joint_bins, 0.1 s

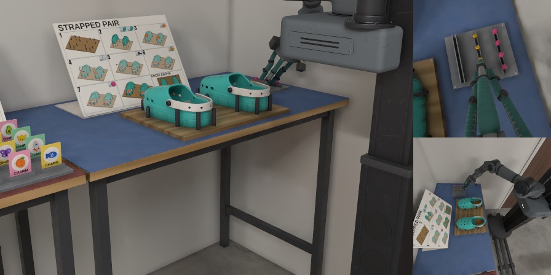R joints -14 71 85 55 -107 -40 52, 645 -352 39, 60 0 -80, 40 -87 30, 28. Torso joints 863. Base. Camera -588 1031 449, 71 -63 -32, -66 -75 0

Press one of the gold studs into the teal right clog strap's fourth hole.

128 128 128 128 128 128 128 56 128 128 128 128
